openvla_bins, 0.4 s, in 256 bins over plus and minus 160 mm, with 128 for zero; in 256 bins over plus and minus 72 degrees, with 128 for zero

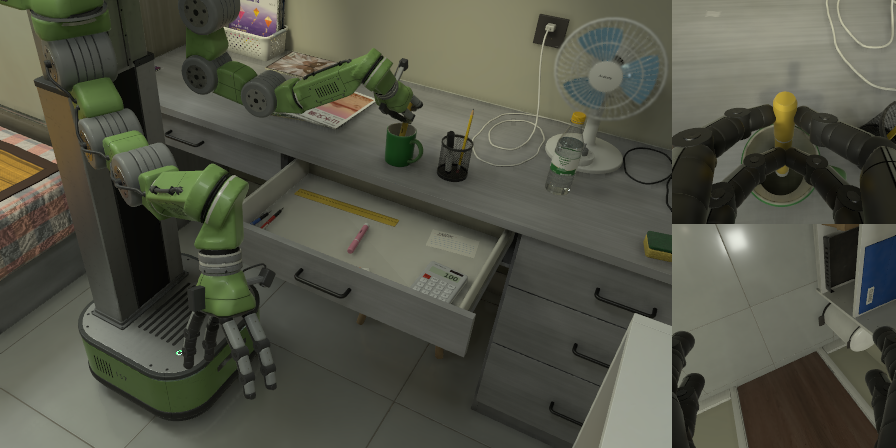R -157 212 894, 3 98 19, 72 11 -69, 126, tips 18 -74 147, 18 74 147, -18 74 147, -18 -74 147. L 182 -292 1610, 40 22 89, 81 37 -45, 11, tips 18 14 146, 18 -13 146, -18 -4 146, -18 7 146. Camera 997, 4 -80 -60

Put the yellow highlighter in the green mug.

128 128 128 128 128 128 255 128 128 128 128 128 128 128 128 128 128 128 128 126 145 138 128 128 128 24 128 139 133 128 112 135 128 113 136 128 143 135
